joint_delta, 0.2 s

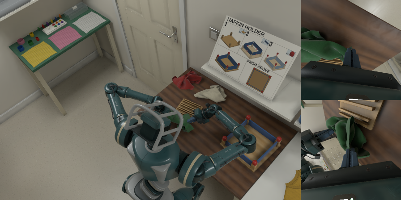R joints 90 31 -101 95 -42 56 15, 395 26 846, -37 67 -64, 31 -56 -77, 2. L joints 101 60 -106 136 -105 78 76, 367 206 821, 24 0 -97, 2 100 1, 3. Torso joints 266. Base. Camera -430 -529 2369, 43 45 -78, 59 -80 -14

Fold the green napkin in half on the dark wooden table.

R531525500540499488548498 L525513525505543509445501
